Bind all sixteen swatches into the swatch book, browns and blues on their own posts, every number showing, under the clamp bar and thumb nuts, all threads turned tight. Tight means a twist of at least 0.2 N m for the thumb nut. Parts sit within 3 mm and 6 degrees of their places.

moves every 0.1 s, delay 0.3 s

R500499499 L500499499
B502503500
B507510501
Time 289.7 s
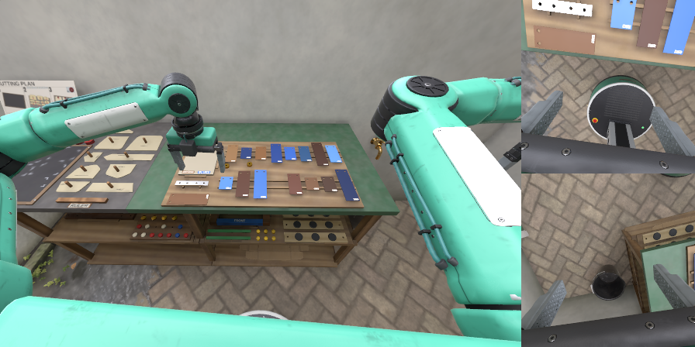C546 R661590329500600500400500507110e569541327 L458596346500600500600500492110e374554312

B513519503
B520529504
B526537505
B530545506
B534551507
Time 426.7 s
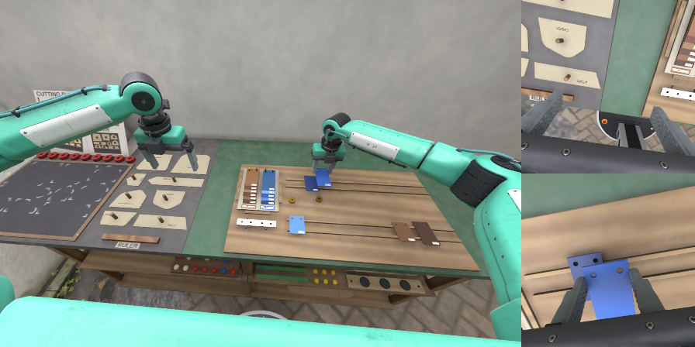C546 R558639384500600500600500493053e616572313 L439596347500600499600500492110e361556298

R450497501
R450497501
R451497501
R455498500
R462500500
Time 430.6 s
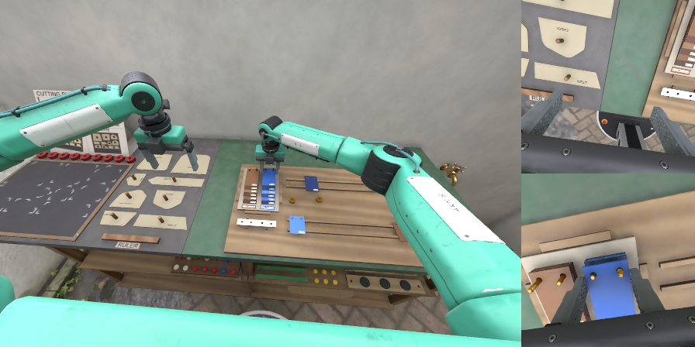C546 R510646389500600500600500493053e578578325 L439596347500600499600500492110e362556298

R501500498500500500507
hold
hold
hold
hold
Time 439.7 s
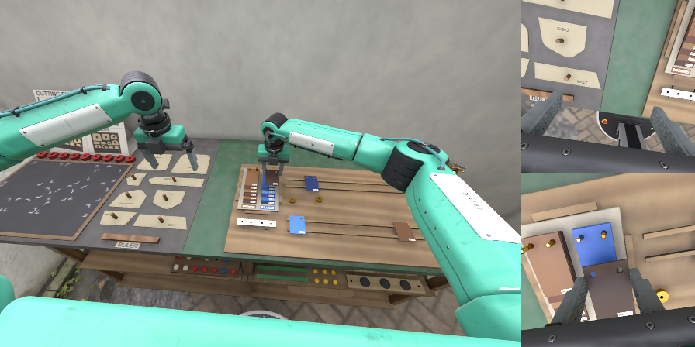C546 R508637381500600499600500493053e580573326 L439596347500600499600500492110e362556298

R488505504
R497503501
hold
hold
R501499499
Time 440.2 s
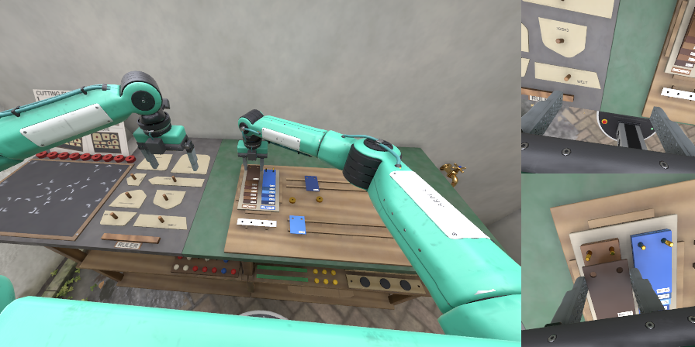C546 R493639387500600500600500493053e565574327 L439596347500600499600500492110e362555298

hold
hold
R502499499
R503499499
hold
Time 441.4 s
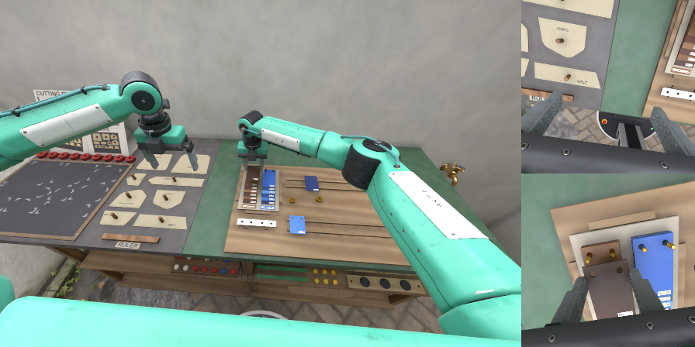C546 R494639387500600500600500493053e565574327 L439596347500600499600500492110e362556298

R500500504
R500501503
R500501502
R500502500
R501504499
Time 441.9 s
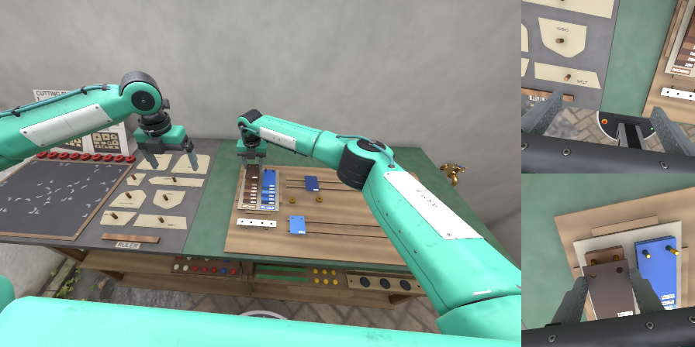C546 R493640390500600500600500492053e562574327 L439596347500600499600500492110e362556298

R501505499
R501505499
R501505499
R501505498
R501505498
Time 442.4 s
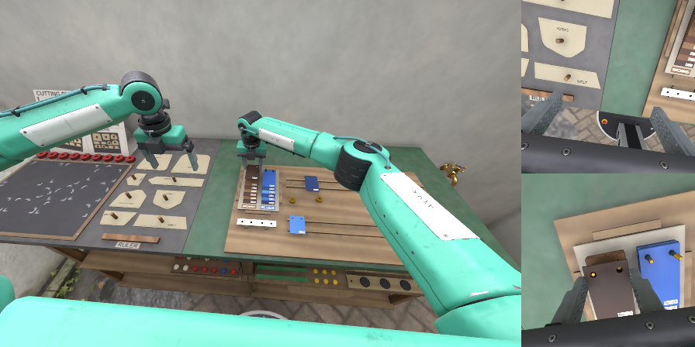C546 R492642391500600500600500492053e560575327 L439596347500600499600500492110e362556298

R501505499
R501505499
R501504499
R501502498
R501501498500500500510
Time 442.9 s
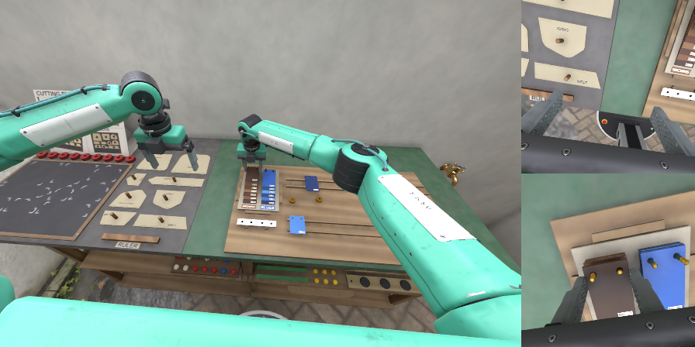C546 R492645391500600500600500492053e560577326 L439596347500600499600500492110e362556298

R501500499500500500507
hold
hold
hold
hold
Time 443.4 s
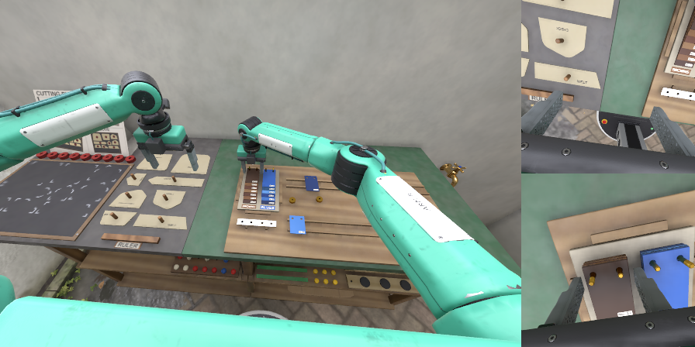C546 R492647391500600500600500492060e559578326 L439596347500600499600500492110e362556298

hold
R501491498
R503483498
R513476498
R524475496
R537483495
R545493494500500500504
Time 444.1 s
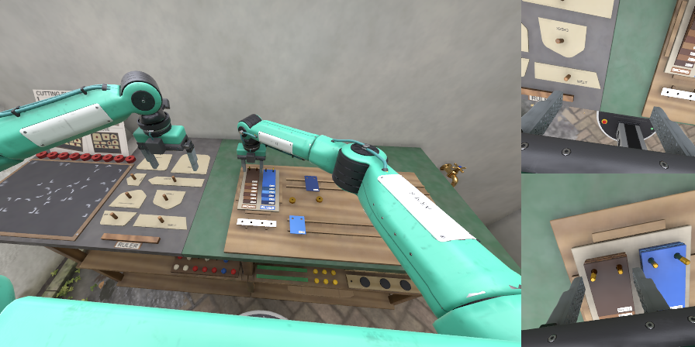C546 R493642391500600500600500492060e563575327 L439596347500600499600500492110e362556298

R549499494
R549500493
R548500493
R549500493
R549500494
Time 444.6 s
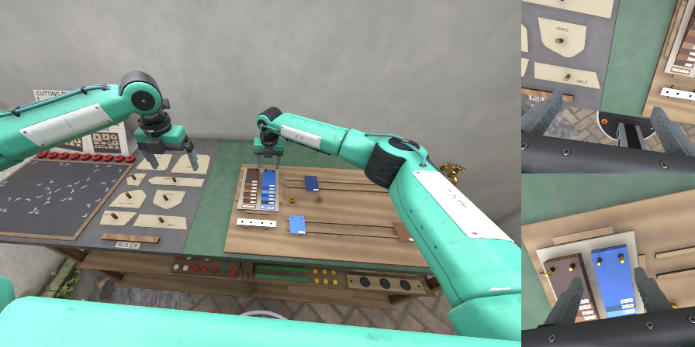C546 R514637389500600500600500492064e586572325 L439596347500600499600500492110e362556298

R549501494500499500500
R549502493
R548505493
R541512494
R533519495
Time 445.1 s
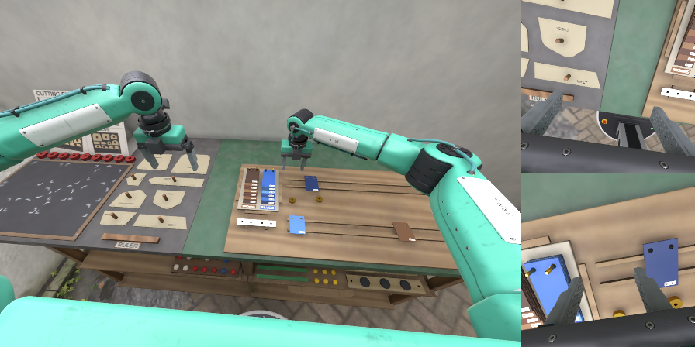C546 R539638386500600501600500493064e607572318 L439596347500600499600500492110e361556298

R519520497
R508516499
R501508499500499500500
hold
R500499499500500500500
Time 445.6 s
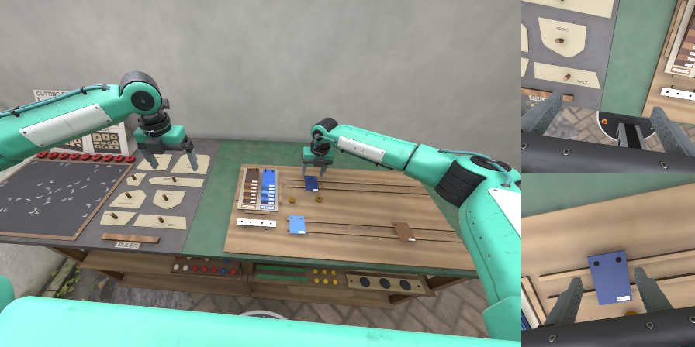C546 R556646384500600500600500493064e615576313 L438596347500600499600500492110e361556298

hold
R500500499
R500504499
R500509499
R500510498
R500508499
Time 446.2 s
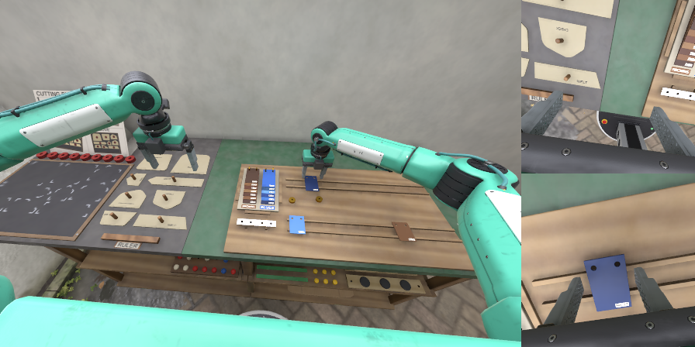C546 R556647384500600500600500493064e615577313 L439596347500600499600500492110e361556298

R500505499
hold
R501500499
R501499499500500500478
hold
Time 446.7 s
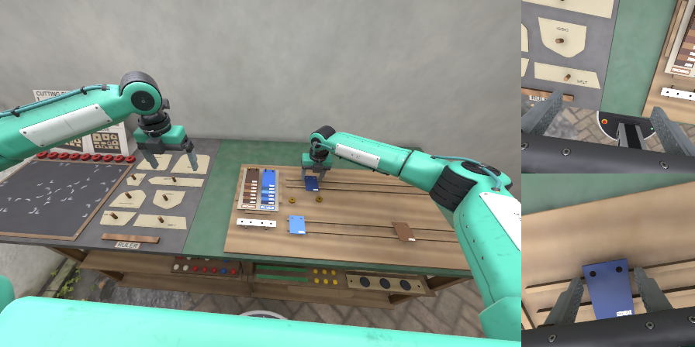C546 R555652384500600500600500493064e614579313 L439596347500600499600500492110e361556298

hold
hold
hold
R500494499
R500487499
R499475499
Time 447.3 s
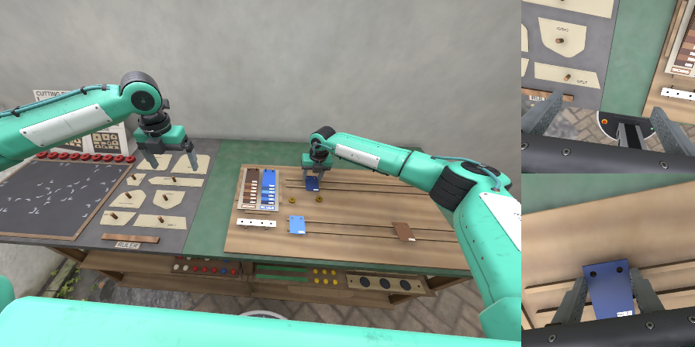C546 R556652384500600500600500493053e614579313 L439596347500600499600500492110e361556298

R494467499
R478469500
R461477501
R449488501
R447495502
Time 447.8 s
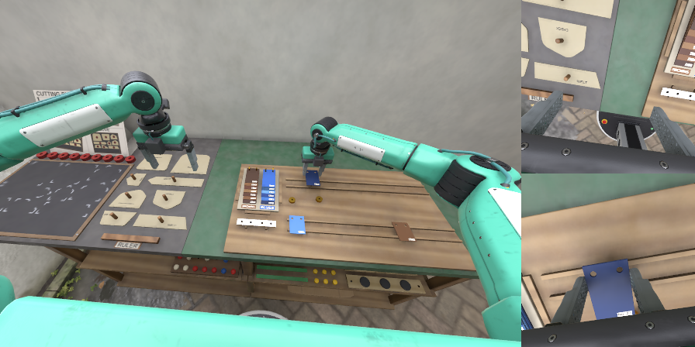C546 R552640384500600500600500493053e613573314 L438596347500600500600500492110e361556299

R446499502
R448499501
R453501500
R461502500
R474504500
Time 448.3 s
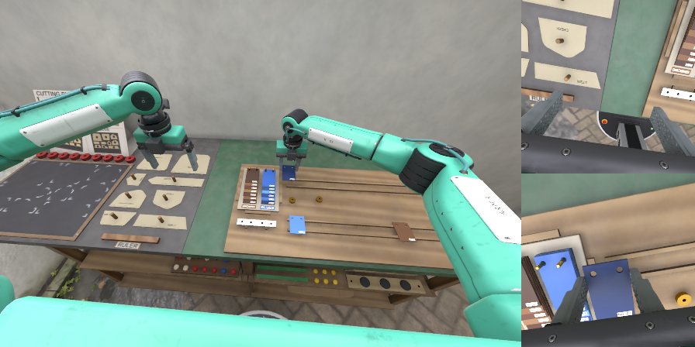C546 R524637385500600500600500493053e594573323 L439596347500600499600500492110e362556298

R486505500
R495503499
hold
hold
R501499499
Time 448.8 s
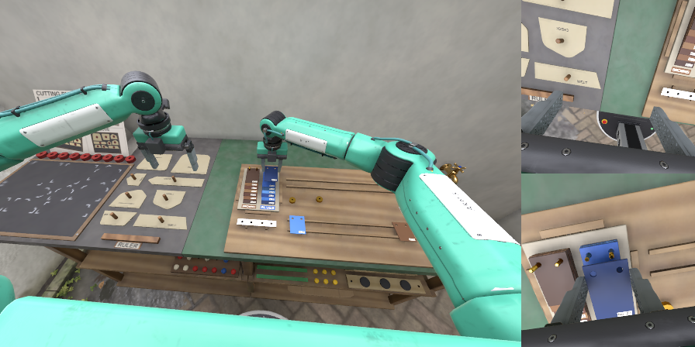C546 R511639386500600500600500493053e583575325 L439596347500600499600500492110e362555298

hold
R500499501
R500499503
R500499504
R500499505
R499500505
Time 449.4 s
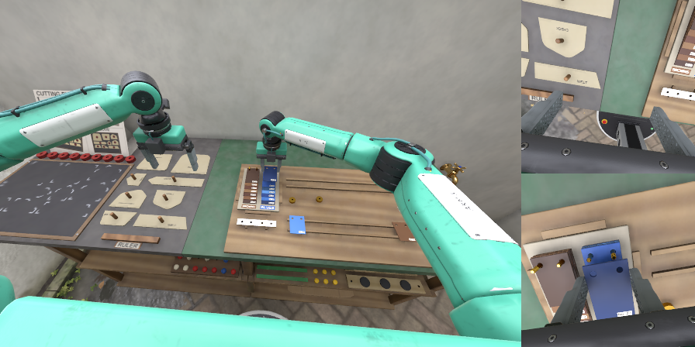C546 R511639387500600500600500493053e582575325 L439596347500600499600500492110e362556298

R500500504
R500501502
R500502500
R501504499
R501505499
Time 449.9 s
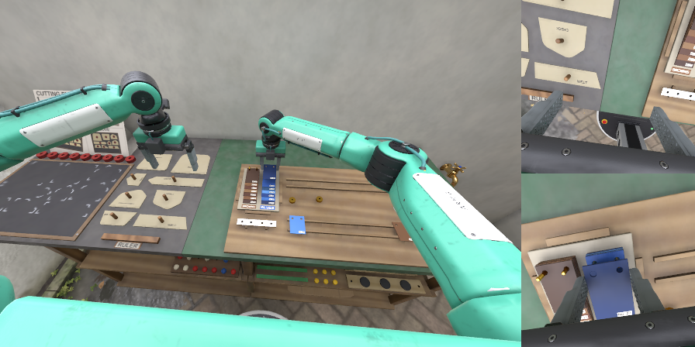C546 R511640389500600500600500493053e579575326 L439596347500600499600500492110e362556298

R501505499
R501505498
R501505498
R501505499
R501505499
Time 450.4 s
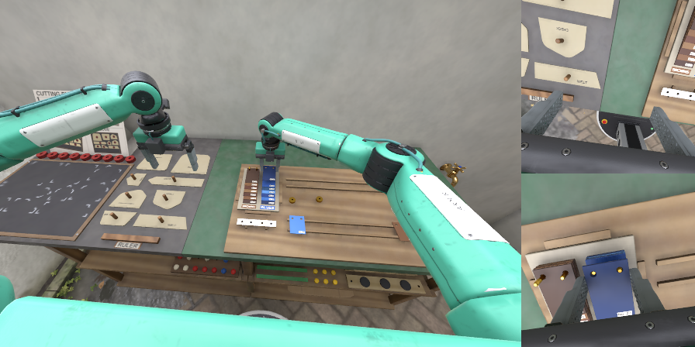C546 R510643389500600500600500493053e579576326 L439596347500600499600500492110e362556298

R501505499
R501505499
R501503499
R501502499500500500510
R501500499500500500507
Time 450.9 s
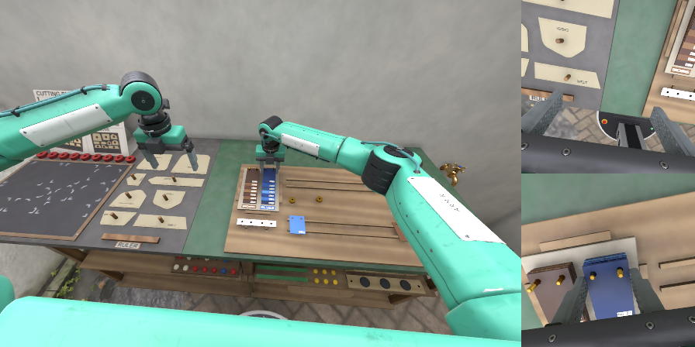C546 R510646389500600500600500493053e578578325 L439596347500600499600500492110e362556298

hold
hold
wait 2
R501491499
R503483498
R511476493
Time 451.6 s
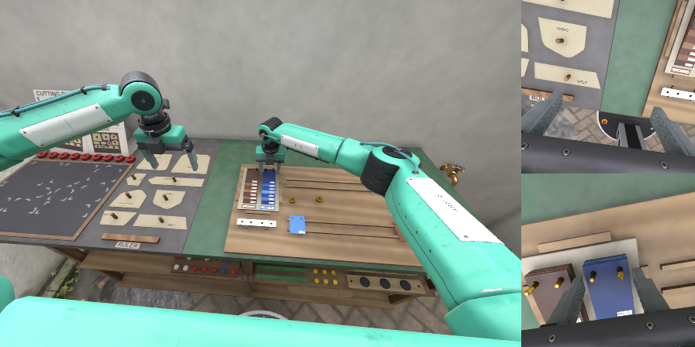C546 R510647389500600500600500493060e578578325 L439596347500600499600500492110e362556298

R521476487
R534484481
R544493476
R549500473
R550501472e549498481
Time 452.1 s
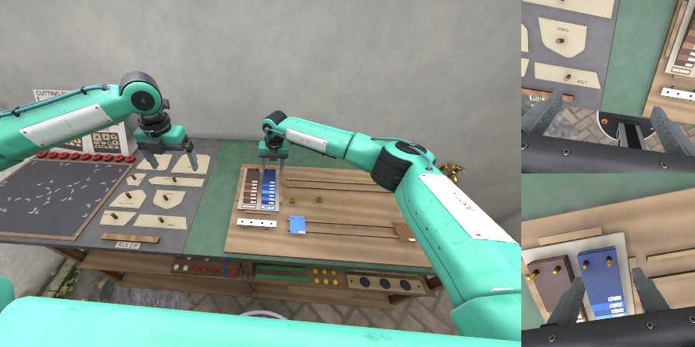C546 R516638386500600500600500493060e590573324 L439596347500600499600500492110e362556298

R549501472e548496478
R548501473500500500504
R548502473
R550502473
R549502473
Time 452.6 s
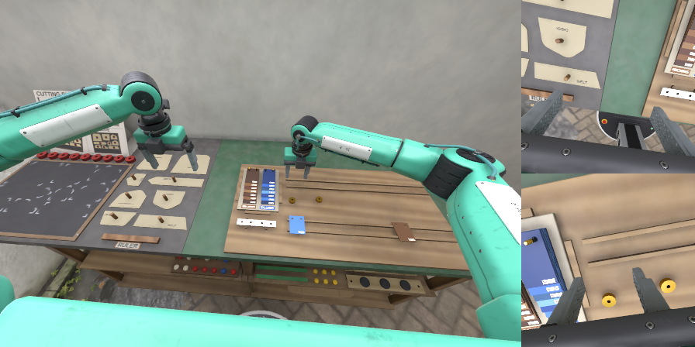C546 R541638373500600500600500493060e617572313 L439596347500600499600500492110e361556298

R549501473
R549501473
R548501472
R548501472
R549501473
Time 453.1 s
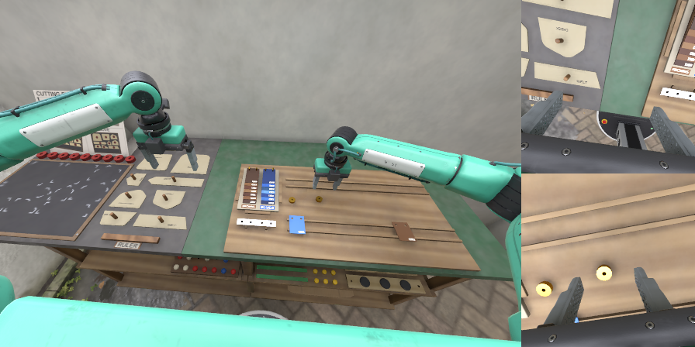C546 R567639360500600501600500493064e638571295 L439596347500600499600500492110e361556298

R548501474e525492462
R549501473
R547501473
R548502473
R548502473
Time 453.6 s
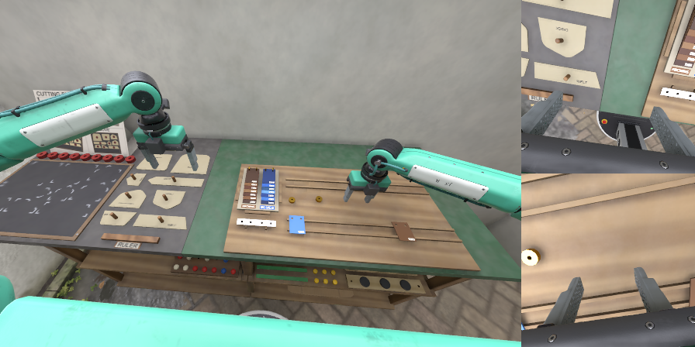C546 R592640346500600501600500493064e654568273 L438596347500600499600500492110e361556299

R547503473
R541507476
R534511480
R521514488
R511513494
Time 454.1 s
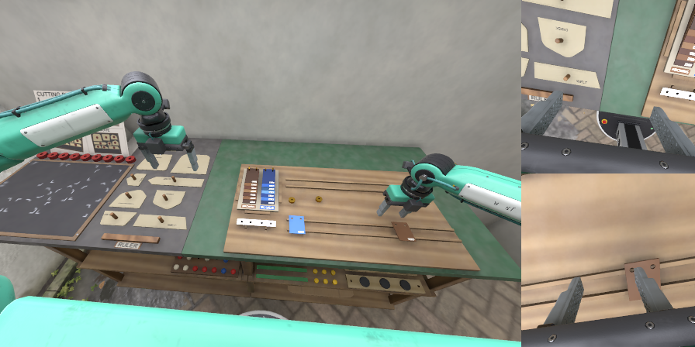C546 R617642333500600501600500493064e662565251 L438596347500600499600500492110e361556299

R503507498
hold
R499499499
hold
hold
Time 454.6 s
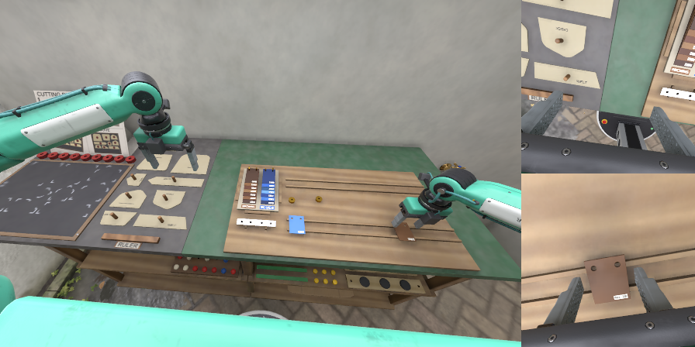C546 R626648328500600500600500493064e663565246 L439596347500600499600500492110e361556299

hold
hold
R498498500
hold
R499499499
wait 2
R499504499
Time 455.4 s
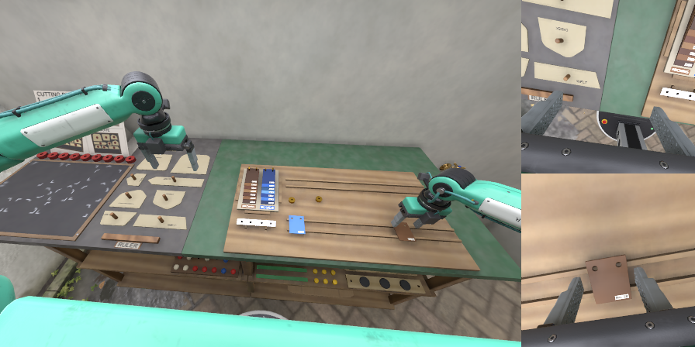C546 R625648329500600500600500493064e663565247 L438596347500600499600500492110e361556299

R499510499
R499511499
R500508499
R500505499
hold
hold
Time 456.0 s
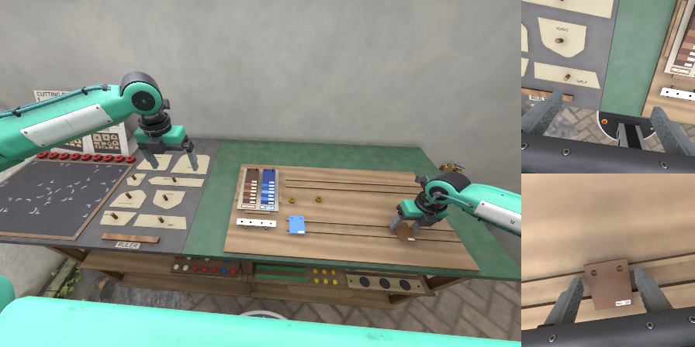C546 R625652328500600500600500493064e663566248 L438596347500600499600500492110e361556299

R500500499500500500478
hold
hold
hold
R500499499
R500495499
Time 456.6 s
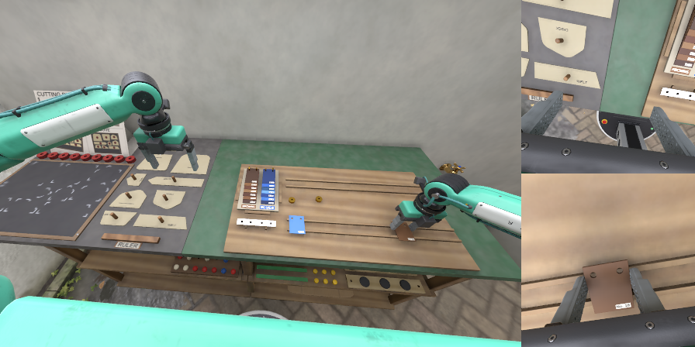C546 R625652329500600500600500493053e663567248 L439596347500600499600500492110e361556299

R499488499
R493477502
R485471505e499494508
R470476512e495498523
R457485519e491504536
R449493523e486508546
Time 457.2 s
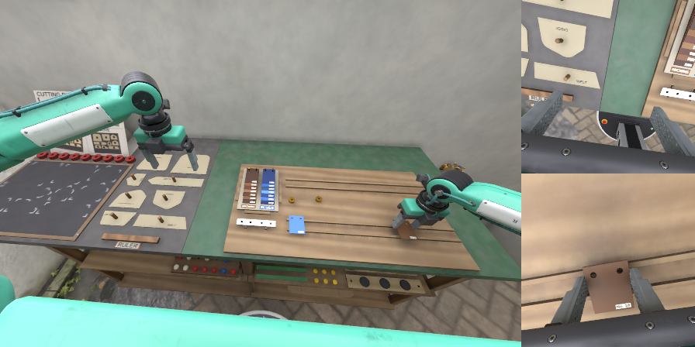C546 R623646329500600500600500493053e663565248 L438596347500600499600500492110e361556299

R448496523e484507546
R448497522e480507548
R448497522
R448497523
R448498523
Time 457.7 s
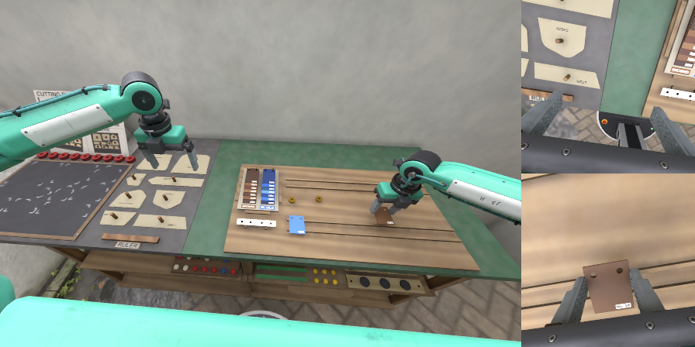C546 R600640339500600500600500493053e656567269 L439596347500600499600500492110e361556299

R448498523
R448497523
R448497523e463504542
R448498523e461501540
R449498522
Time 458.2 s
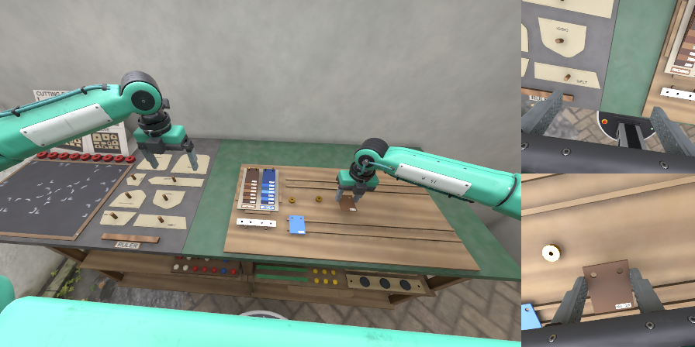C546 R573639351500600500600500493053e641572292 L439596347500600499600500492110e361556299

R449497522
R448497522
R449497522
R449498522
R449497523
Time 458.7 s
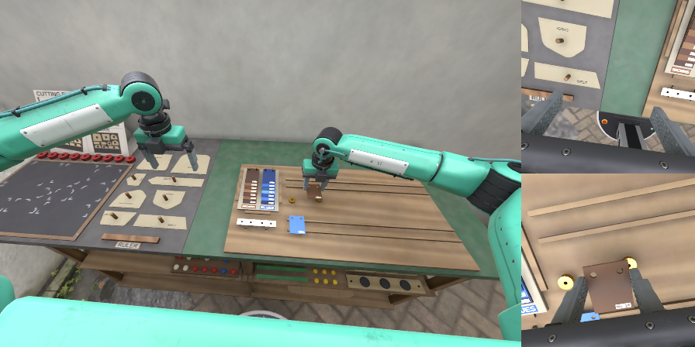C546 R546639364500600500600500493053e619573311 L439596347500600499600500492110e361556299

R449498523
R449497522
R449497522
R450497522
R457499519
